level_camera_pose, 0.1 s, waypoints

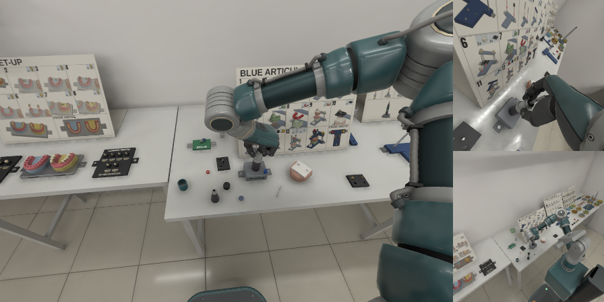R 95 407 349, 5 100 2, 95 -5 31, 16, tips 16 31 124, 23 62 125, 7 62 125, -10 40 60, -21 40 55. Base. Head -6 49. Camera 517, 0 75 66, 100 0 0
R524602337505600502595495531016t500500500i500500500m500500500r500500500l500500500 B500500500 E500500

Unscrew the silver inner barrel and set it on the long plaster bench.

R524602337503600504560495580002t500510497i499491497m499494498r500500497l500500498 B500501500 E504501
